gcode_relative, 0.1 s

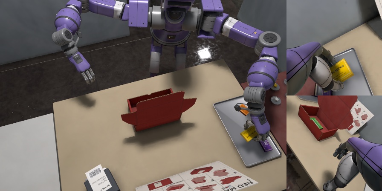R 413 -430 973, 0 0 -100, 69 72 0, 75, tips 15 2 124, 21 91 125, 4 91 125, -13 93 122. L 640 395 896, 0 0 -100, -81 -58 0, 44, tips 15 -14 124, 21 -73 126, 4 -74 125, -13 -73 122. Base. Camera 1065 -63 1889, -51 -6 -86, -9 100 -2

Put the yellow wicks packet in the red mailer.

T2 G91 G1 X-15.1 Y-20.9 Z2.2 A0.0 B0.0 C-0.5 S29.6
